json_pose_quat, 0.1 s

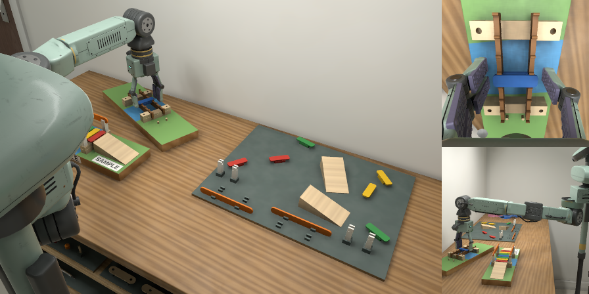R 834 203 73, 0 0 -100, -89 45 0, 68. Base. Camera -66 -453 693, 74 32 -60, 41 -91 2
{"arm": {"position": [0.834, 0.203, 0.073], "rotation": [0.001, -0.522, 0.853, -0.001], "gripper": 0.068}, "base": [0.000, 0.000, 0.000]}

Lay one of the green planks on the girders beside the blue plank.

{"arm": {"position": [0.834, 0.203, 0.083], "rotation": [0.001, -0.522, 0.853, 0.000]}}
